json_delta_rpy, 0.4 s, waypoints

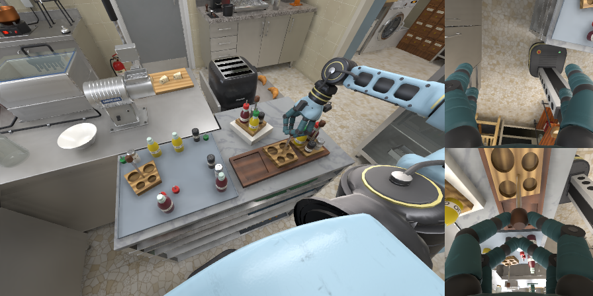R 351 -456 182, 7 33 -94, -98 21 0, 15, tips 18 -15 130, 19 16 130, -19 5 127, -19 -5 126. L 358 358 357, 0 0 -100, 0 -100 0, 112, tips 19 66 131, 19 -66 131, -19 -66 131, -19 66 131. Base. Head -30 52. Camera 118 -40 613, 53 -31 -79, -50 -87 0

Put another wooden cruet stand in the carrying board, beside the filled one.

{"right": {"position": {"x": -1.7, "y": 1.0, "z": 4.0}, "rotation": {"roll": 0.0, "pitch": 0.3, "yaw": -0.1}, "grip": 0.00, "thumb": {"thumb_x": 0.0, "thumb_y": 22.1, "thumb_z": -11.0}, "index": {"index_x": -2.0, "index_y": -37.0, "index_z": -23.0}, "middle": {"middle_x": 0.0, "middle_y": -23.0, "middle_z": -16.0}, "ring": {"ring_x": 0.0, "ring_y": 22.0, "ring_z": -15.1}}, "left": {"position": {"x": -1.1, "y": 1.5, "z": -0.2}, "rotation": {"roll": -0.1, "pitch": -0.1, "yaw": 0.0}}, "base": {"forward": 0.0, "left": 0.1, "turn_left": 0.0}, "head": {"pan": 0.8, "tilt": -0.4}}
